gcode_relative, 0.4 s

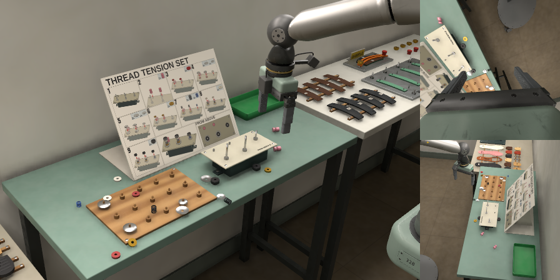R 214 -422 1100, 0 0 -100, 33 95 0, 110. Base. Camera 1103 297 1685, -59 -63 -50, -75 66 4

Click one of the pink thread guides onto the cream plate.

G91 G1 X-53.6 Y-65.8 Z-38.9 A0.0 B-0.3 C-23.6 S110.0
